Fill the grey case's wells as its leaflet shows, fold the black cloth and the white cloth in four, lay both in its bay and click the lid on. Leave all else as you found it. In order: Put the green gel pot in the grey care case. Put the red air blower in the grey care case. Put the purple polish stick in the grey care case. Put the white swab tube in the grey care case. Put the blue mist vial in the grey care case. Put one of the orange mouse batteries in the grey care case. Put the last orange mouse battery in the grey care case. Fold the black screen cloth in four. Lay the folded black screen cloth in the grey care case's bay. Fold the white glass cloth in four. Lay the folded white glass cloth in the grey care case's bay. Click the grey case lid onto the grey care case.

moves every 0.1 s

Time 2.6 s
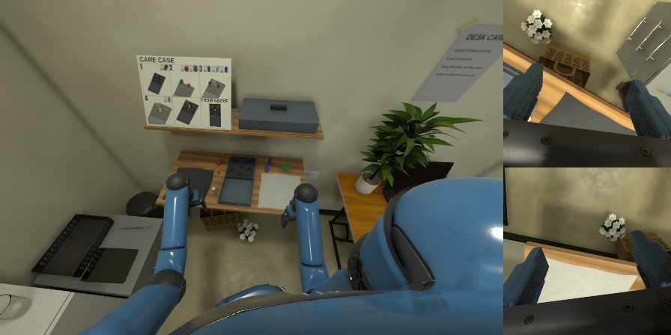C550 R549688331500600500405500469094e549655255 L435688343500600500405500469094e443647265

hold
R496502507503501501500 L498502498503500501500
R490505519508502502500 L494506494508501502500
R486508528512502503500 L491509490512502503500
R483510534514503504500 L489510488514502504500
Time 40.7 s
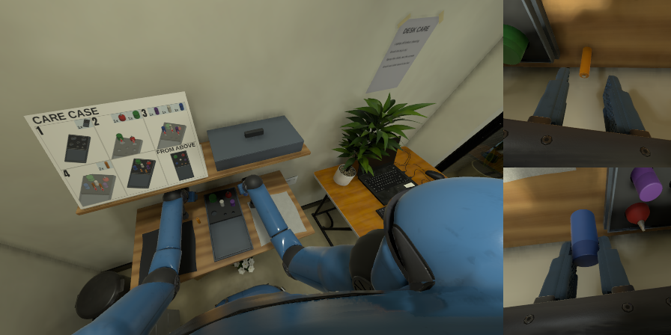C550 R490698380480587546409501459027e538652282 L421706373498587550400500495040e438646266

R456496478500491500500
R455499477500492501500
R456500477500492501500
R457500477500491500500
R457500477500491500500
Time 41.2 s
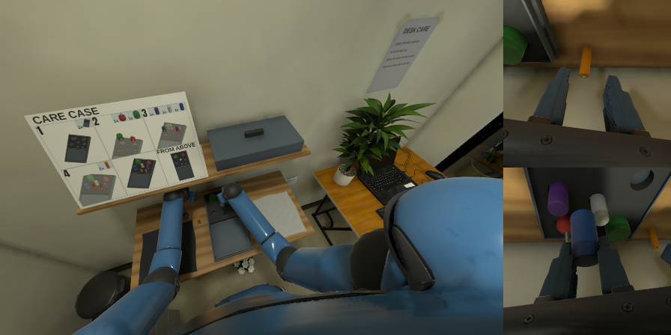C550 R466698368473587542417501445027e533651281 L421706373498587550400500495040e438646266

R457502477500492500500
R461510479499493501500
R468520483499494501500 L500500500
R482525490500496500500
R494523497500498500500
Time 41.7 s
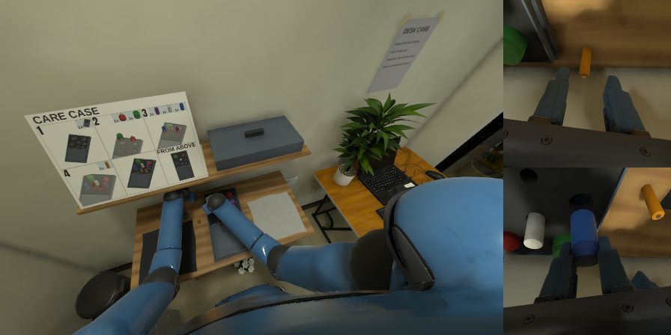C550 R449707359469587539423501436027e526650282 L422706373498587550400500495040e439646266

R500514499
hold
hold
hold
hold
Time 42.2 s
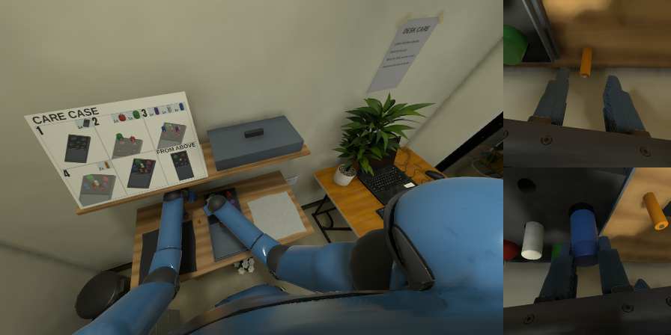C550 R449709359468587538423500436027e526649282 L421706373498587550400500495040e438646266

R501501500
R501503500
R501504499
R501504499
R500505500
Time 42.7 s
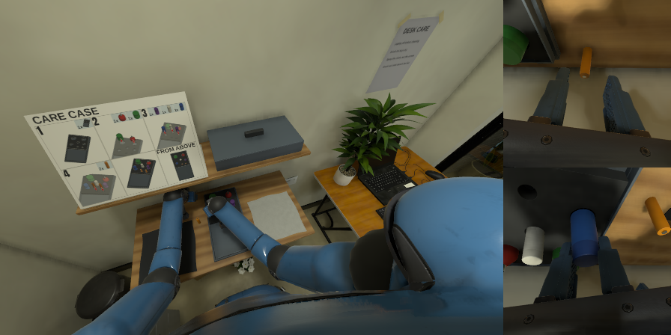C550 R450711359468587538423500436027e526650282 L421706373498587550400500495040e438646266

R500505500
R500505500
R500505500
R500505500
R500504500
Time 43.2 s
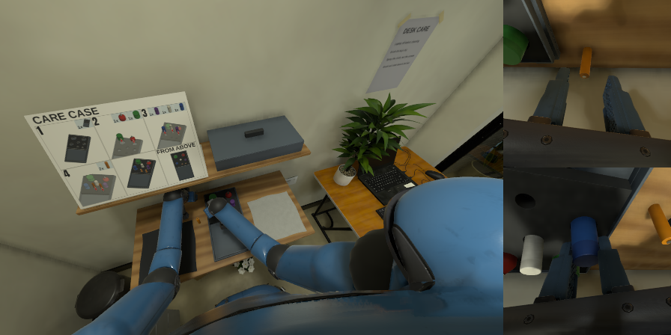C550 R449715359468587538423500436027e525649282 L422706373498587550400500495040e438646266

hold
hold
hold
R501500499500500500510 L500507506
L500515513
R500500500 L500517517
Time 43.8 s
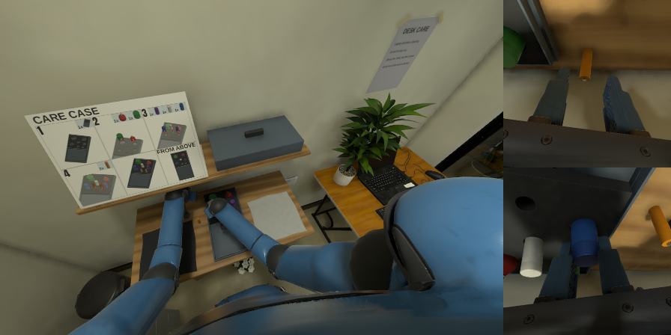C550 R450715359468587538423500436027e525649283 L421710376498587549400500495040e438644270

L500517516
L500516514
R501497499500500500493 L500513511500500500460
R503483497 L500506506
R507470492500499500500
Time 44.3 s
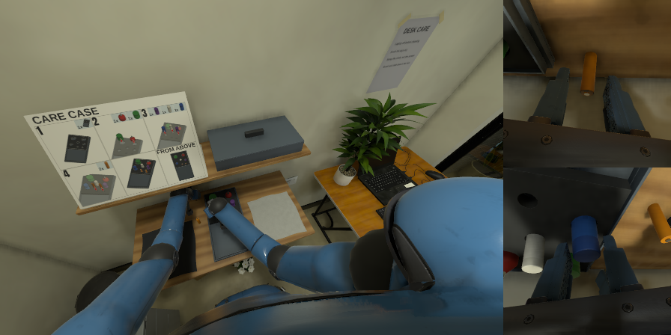C550 R450712358468587538423500436037e526650281 L422718383498587549400500495040e436637280

R520472482500496499500
R533481475500491498500
R540490477499483497500
R543497484498477496500
R544501488498474495500
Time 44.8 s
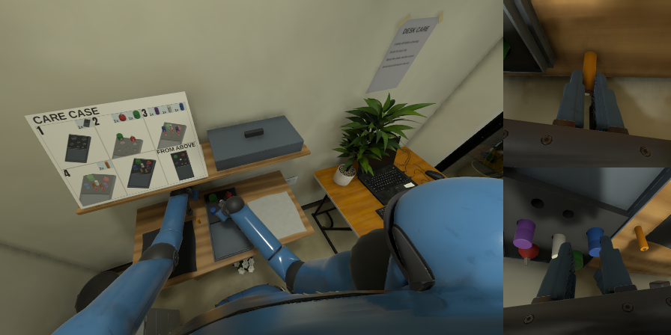C550 R467702348464589529441502419030e540654271 L421717383498587549400500495012e436637281

R543502489498474495500
R543501488498474495500
R543501488499474495500 L499497499
R544501488499474495500 L500483497
R545501487498473495500 L501471491
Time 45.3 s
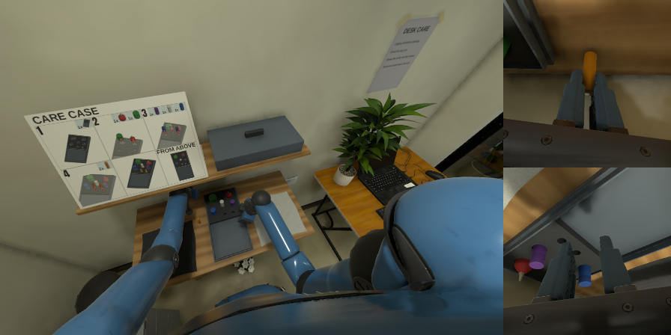C550 R491703341463593508487503401030e547655264 L421714382498587549400500495012e437639278

R545501488498474495500 L502476475
R543503489499475495500 L503487458
R533510491499481496500 L509495452
R521515494499488497500 L518499455500501500500
R510511497499494498500 L532501465500502500500
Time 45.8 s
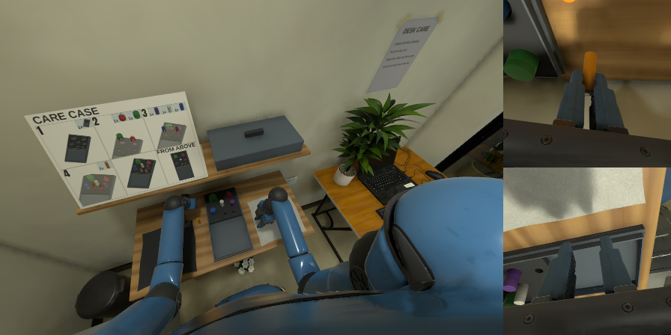C550 R511707336469595492526501404030e548655264 L426707362498587550400500496012e441651255

L544501475500503500500
L549501481500504500500
L550501483500504500500
L550500484500504500500
L549500486500504500500
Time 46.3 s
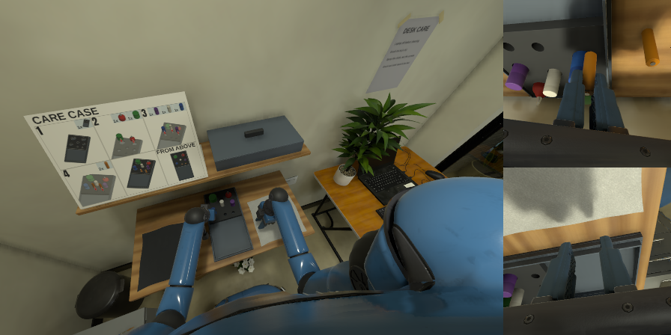C550 R511708336470595491528500404030e548655263 L452707350501587550400499502012e447654241

L542501501500504499500
L534501517500503499500
L520506523
L507510521
L500507512
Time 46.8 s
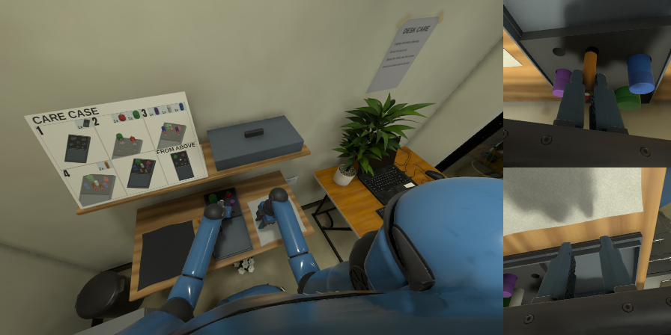C550 R511708336470595491528500404030e548655263 L467710357503587549400500506012e450652249

L499501503
hold
hold
hold
L499501499
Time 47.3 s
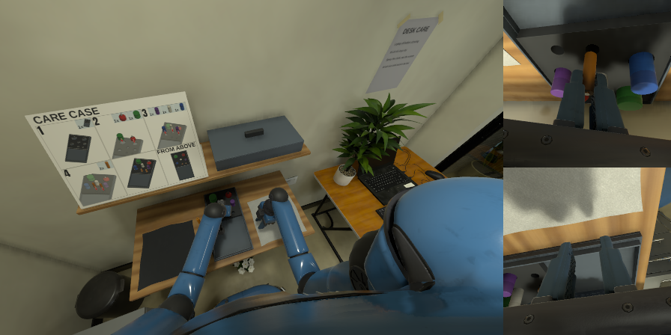C550 R511708336470595491528500404030e548655264 L467710358503587550400500506012e451652251

L498503498
L499504498
L500505499
L500505500
L500505500
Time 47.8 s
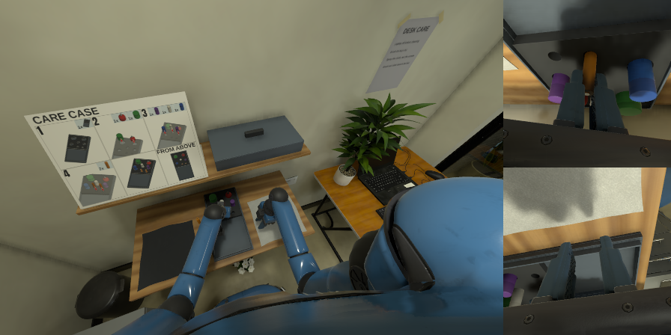C550 R511708336470595491528500404030e548655264 L467713357503587550400500506012e450652250

R501500500 L500506500
L500505500
L500505500
L500504499
hold
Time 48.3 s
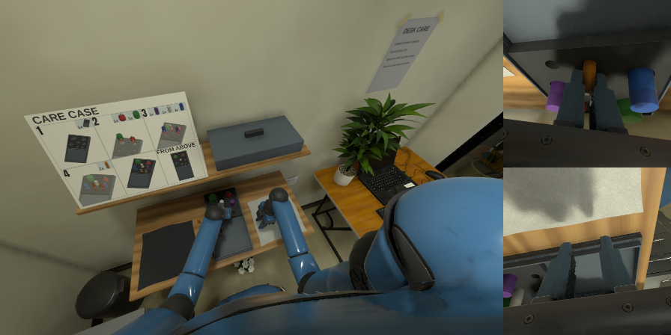C550 R511708336470595491528500404030e548655263 L466716357503587550400500506012e450652250

hold
L500500500
hold
L500500500500500500511
hold
L500499500
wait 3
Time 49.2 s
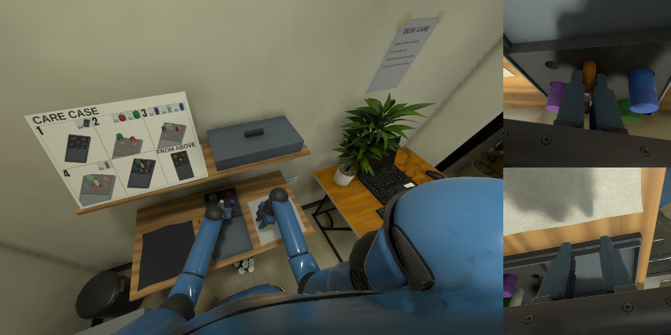C550 R511708336470595491528500404030e548655264 L466716357503587550400500506012e450652251

hold
hold
hold
hold
L499493499
L498480499
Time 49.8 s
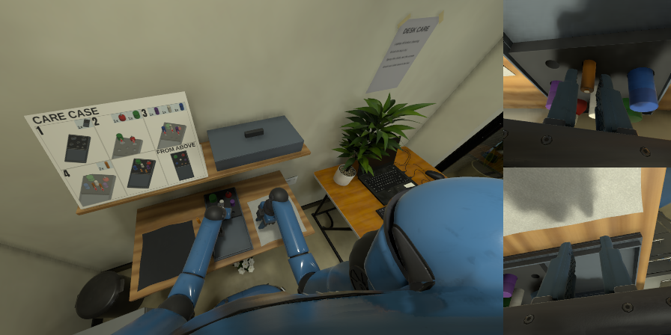C550 R511708336470595491528500404030e548655264 L466715357503587550400500506023e450652250

L491475494500499500517
L476480485500496500500
L464489478500493500500
L460496475500492500500
L459499475500492501500
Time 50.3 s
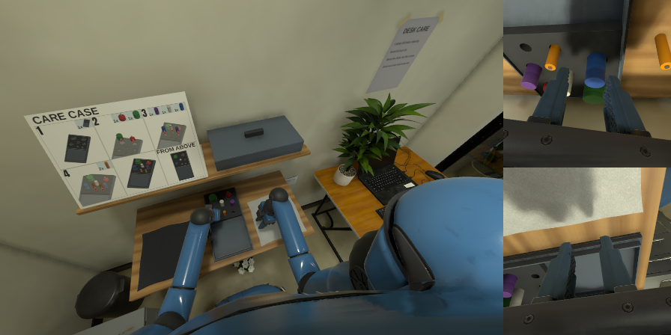C550 R511708336470595491528500404030e548655264 L452706349499587550400500498040e447654240

L459500475500492501500
L463501478500493500500
R500500500 L471500483500494500500
L482500489500496501500
L492501494
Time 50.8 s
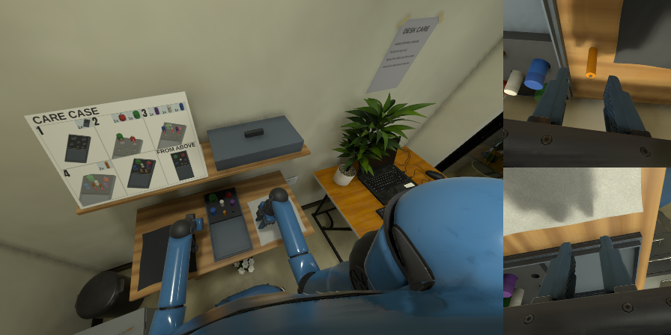C550 R511708336470595491528500404030e548655264 L435706338493587549401500486040e446655229

L498500499
hold
hold
L498507507
L497514515
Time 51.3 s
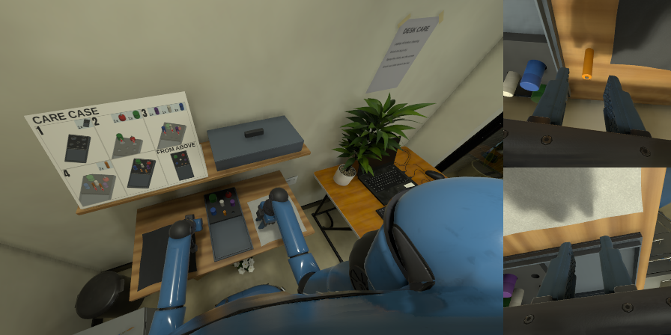C550 R511708336470595491528500404030e548655264 L434707339492587549401499486040e446655230

L496517518
L496518518
L497516516
L497513513
L498507507
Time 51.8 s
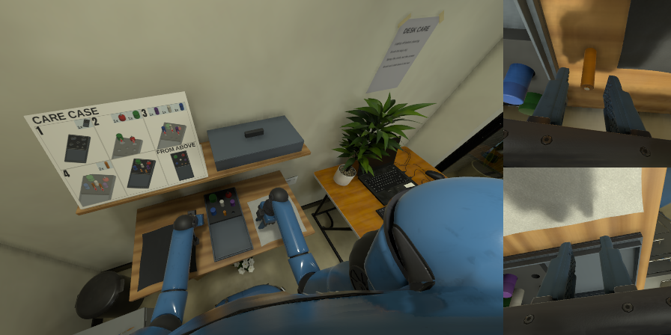C550 R511708336470595491528500404030e548655263 L432717348492587549401499486040e445654240

hold
hold
L501499499500500500460
hold
L500500500
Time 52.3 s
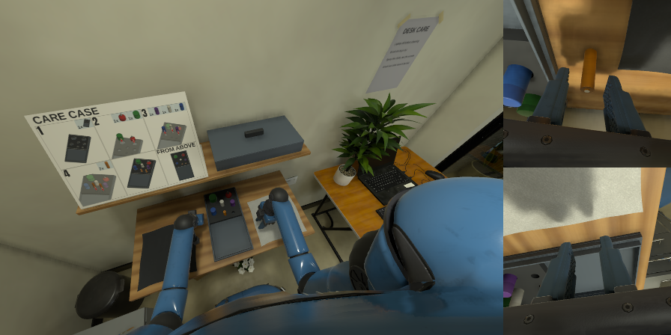C550 R511708336470595491528500404030e548655264 L432717349492587549401499486040e445654241

hold
hold
hold
hold
hold
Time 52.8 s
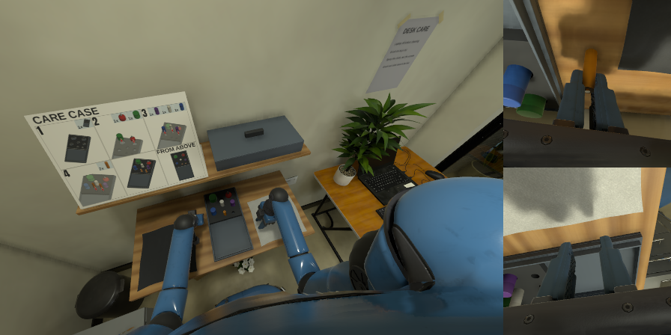C550 R511708336470595491528500404030e548655264 L432717349492587549401499486012e445654241

L501497500
L504483500
L510470500
L527475500
L545488499
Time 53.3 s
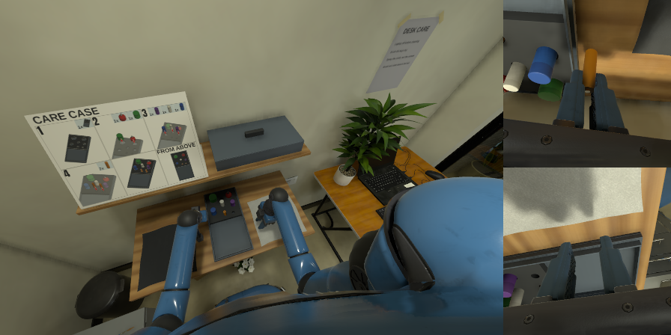C550 R511708336470595491528500404030e548655264 L441707349492587549401499486012e446654240

L553497499
L555500499
L555500500500500499500
L552500502
L544500513
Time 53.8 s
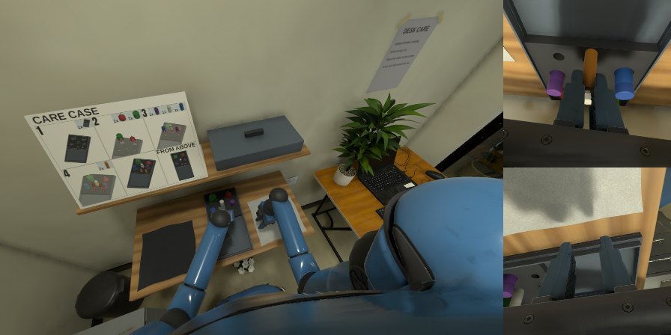C550 R511708336470595491528500404030e548655264 L470707349492587549401499485013e451654243

L534501525500500500500
L517505528
L503509523
L497507513
hold
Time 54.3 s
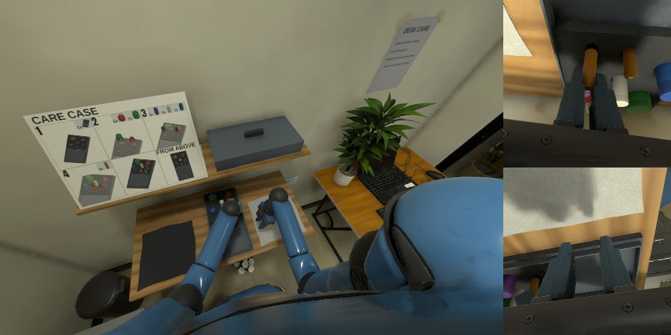C550 R511708336470595491528500404030e548655263 L476710360492587549401499485012e456650255

hold
hold
hold
L500502501
L500504502
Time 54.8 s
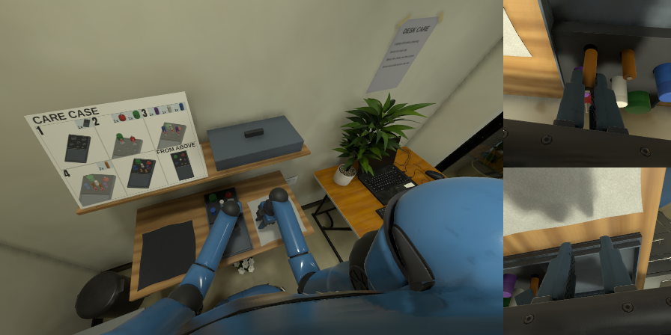C550 R511708336470595491528500404030e548655264 L476711360492587549401499485013e456650256

L500504502
L500505500
L500505499
L500505499
L500505500
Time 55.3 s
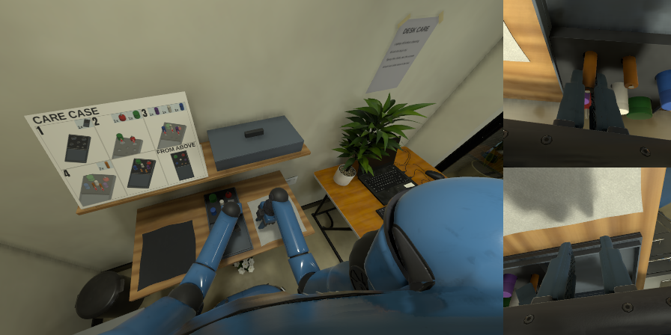C550 R511708336470595491528500404030e548655264 L476714361492587550401499485013e456650257

L500506500
L500505500
L500504500
hold
L500500499
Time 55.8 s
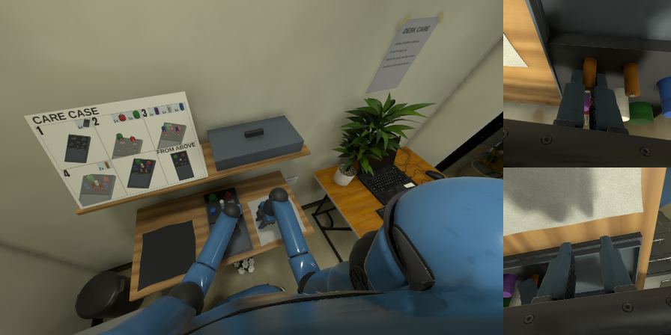C550 R511708336470595491528500404030e548655264 L476716361492587549401499485013e456649257

hold
hold
L500500500500500500511
hold
hold
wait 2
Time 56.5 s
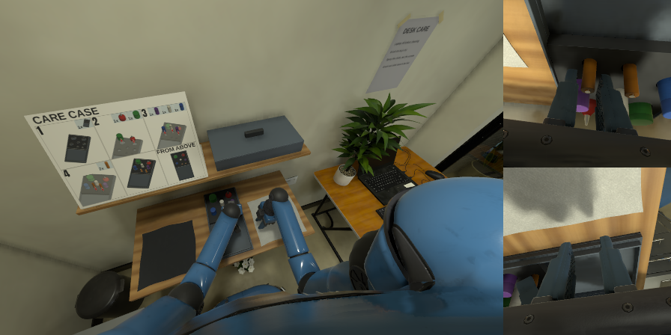C550 R511708336470595491528500404030e548655264 L476716361492587549401499485024e456649257

hold
L500492497500500500506
L501478492
L497475482499502500500
L487487468497507501500
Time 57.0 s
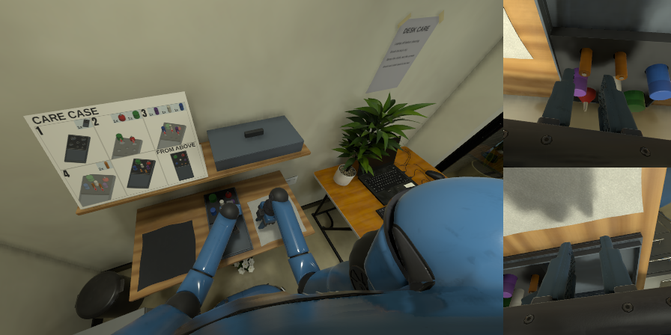C550 R511708336470595491528500404030e548655263 L475708355493587549401499488030e454651252

R492500498 L474499463496512503500
R476501495 L461503468495516504500
R461503492 L452504475493519504500
R452504490 L450505477493520504500
R449504489 L450505477493520504500
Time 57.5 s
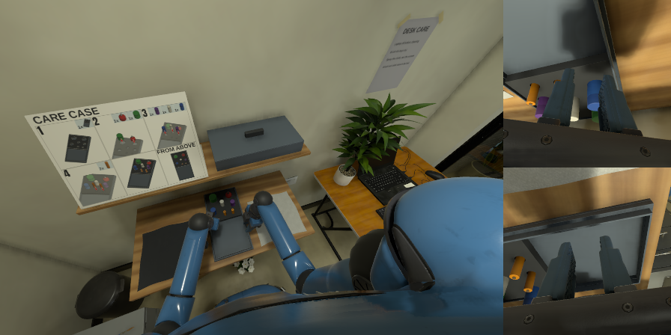C550 R493709333471595491528500404030e547655265 L452710339502592539403493522030e447655237

R448503489 L451504477493520505500
R448503489 L451503477493520505500
R448503489 L451504477493519505500
R447504489 L450504477493519505500
R447504489 L449504477493520505500
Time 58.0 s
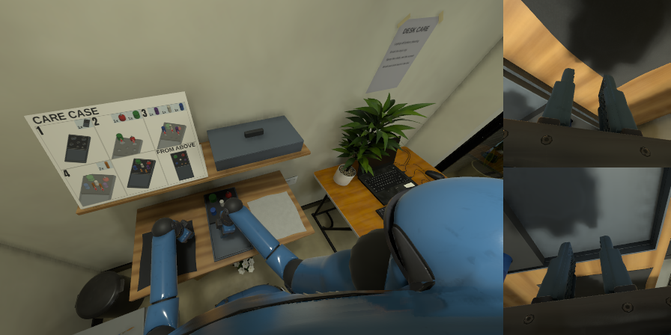C550 R464712326471595491528500404030e537654273 L424712326507596526419490558030e444655234

R448503489 L449504477493520505500
R448503489 L449504477492520506500
R447503489 L449503477492520506500
R447503489 L449503477493519505500
R452503490 L449503477493519505500
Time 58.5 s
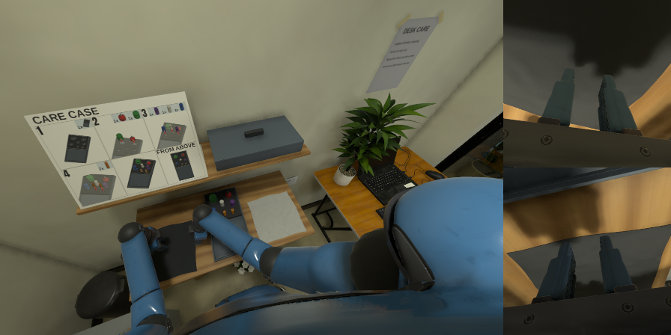C550 R435714320471595491528500404030e520648280 L396714313505599511447494585030e438654240

R462502492 L448503477492520505500
R475501495 L452503479493518505500
R488500498 L461502483495515504500
L474501488496510503500
L489499495
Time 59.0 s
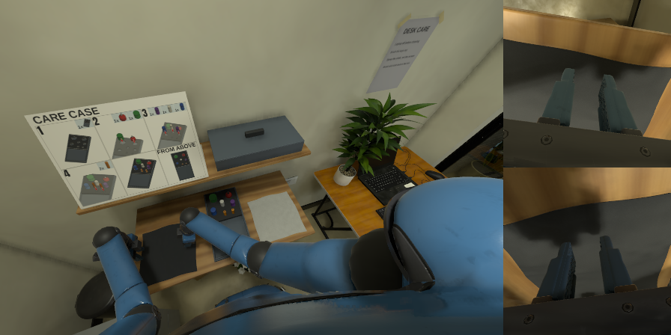C550 R426715318470595491528500404030e511644283 L376715304501600500472500596030e430652245

L498499499499501502500
hold
hold
R502510501 L501511499
R504520501 L501521498
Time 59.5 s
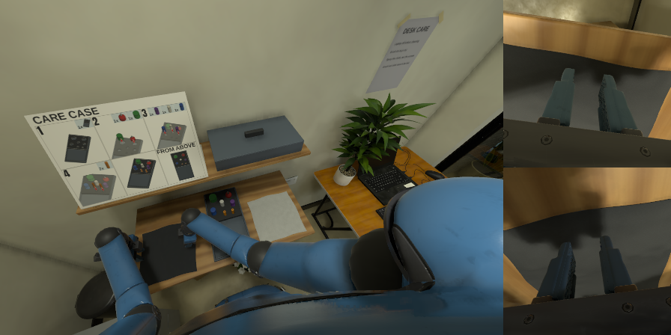C550 R426718319470595491528500404030e511644283 L376719304500600500472500596030e430652245

R504521501 L501523498500499500500
R502517501 L501518500
R501512501 L501512500
R500507500 L500507500
hold
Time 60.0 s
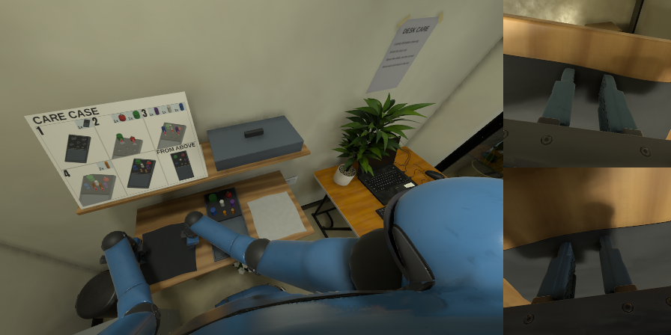C550 R427724319470595492528500404030e508642285 L375726304499600500472500596029e429652246

hold
hold
R501504500500499499490 L500503499500500499490
R501504500500500499490 L500503499500500499490
R501504499500500499490 L500503499500500500490
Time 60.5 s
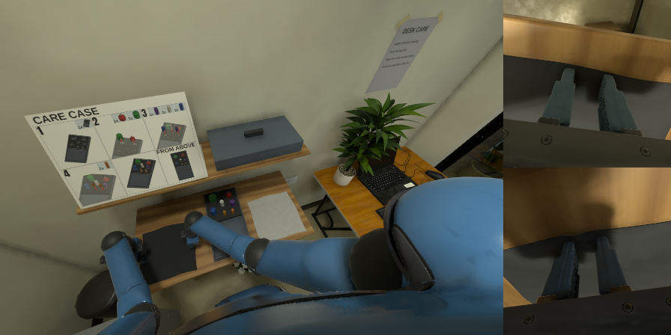C550 R427724319470595492528500404020e508642285 L375725304500600500472500596026e428652246

R501504499500500500490
R501504500500500500490 L500503500499500499490
R501504500500500500490 L500503500499500499490
R500504499500500499490 L500503500500500500494
R501504499500500499493 L500503500500500500495
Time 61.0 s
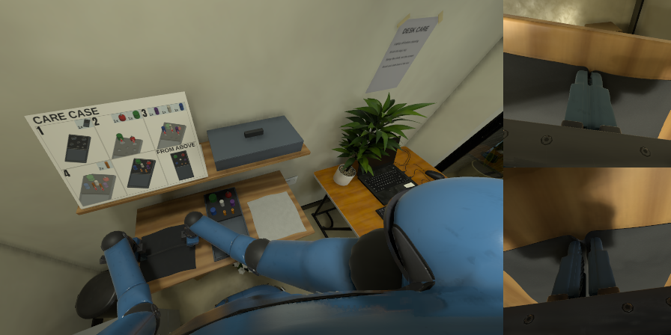C550 R427724319470595492528500404010e508642285 L375725304499600500472500596003e428652246

R501504500500500500495
R501504500500500500495
hold
hold
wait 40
R501487500504500498500 L501486500503500501500
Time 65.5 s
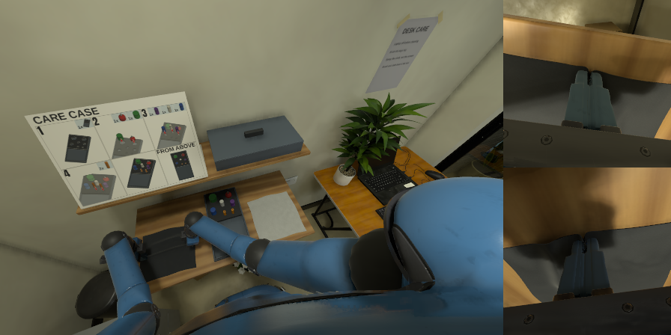C550 R427724319470595492528501404003e509642285 L375725304499600500472500596003e428651246

R500469500510499497500 L500468499507500502500
R497456503514497497500 L499455497510497503500
R496452507516494497500 L500451493511492503500
R490456513517488497500 L501455490510486504500
R484464519516483497500 L500463487508481504500
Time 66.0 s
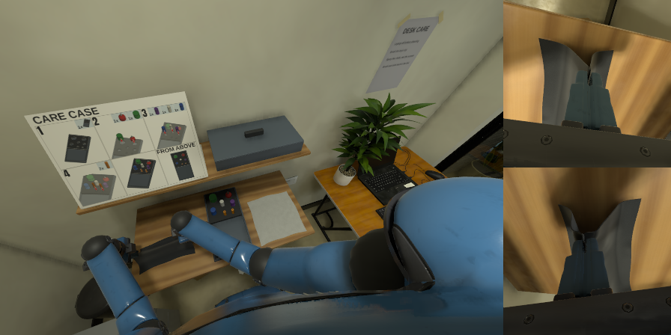C550 R424703323474596514539523411003e511645279 L376703301492598517461482590003e437654236

R480473523515480497500 L501473487507478504500
R478482524514480498500 L502481488506476504500
R476489522513480499500 L504488488506475504500
R475493520513480500500 L507493488505475505500
R474495519513480501500 L509496490504476506500
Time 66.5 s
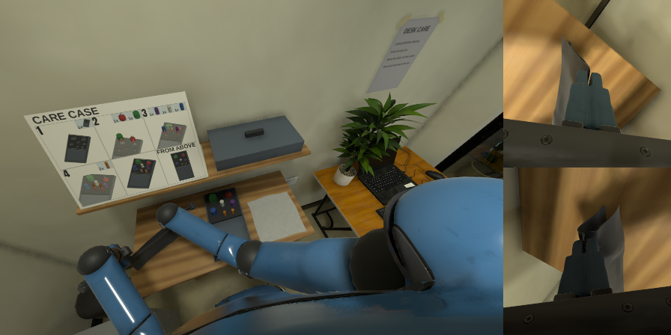C550 R412693334469591528569542441003e502639283 L378693294475595521428468561003e447655226

R473496517512480502500 L509497492504476506500
R471497515511481504500 L509498494503476506500
R471498514510482505500 L510499496502477506500
R476499511509485505500 L509500498502481505500
R484500507506489504500 L508502499501486503500
